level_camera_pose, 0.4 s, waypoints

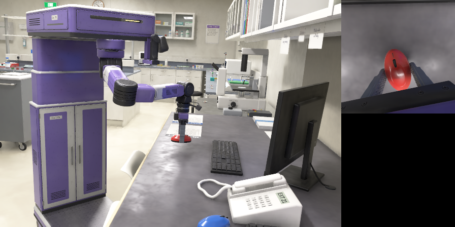R 77 474 1575, -1 100 -1, 6 -1 -100, 61. Camera 1376, 1 21 98, 100 -5 0
R519618644499600499506499400061

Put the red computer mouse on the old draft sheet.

R523619680499600500506500400051
